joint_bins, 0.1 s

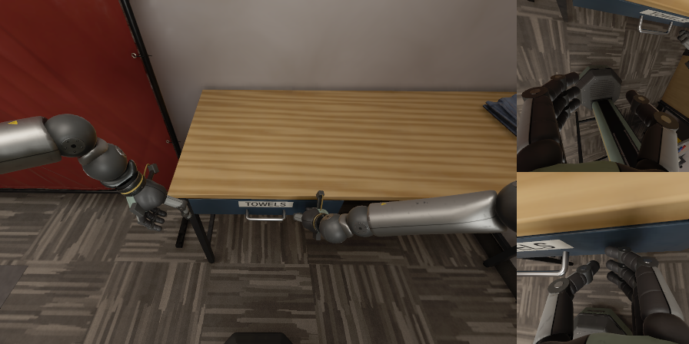R joints 72 42 -123 102 -7 -44 -147, 566 -170 703, 62 13 -77, 4 -99 -14, 9, tips 0 -14 145, 23 12 146, 0 12 147, -23 12 147. L joints 99 63 -111 117 -61 8 -127, 453 236 885, 0 -32 -95, -2 -95 32, 70, tips 0 45 145, 23 -43 147, 0 -43 147, -23 -43 147. Torso joints 718. Base. Head 0 49. Camera 132 1 1442, 66 0 -75, 0 -100 0

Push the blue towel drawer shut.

128 128 128 127 127 129 128 19 128 128 128 128 128 128 128 128 128 128 128 128 128 128 128 128 128 128 128 142 128 128 128 128 128 128 128 128 128 128 128 128 128 128 128 128 128 128
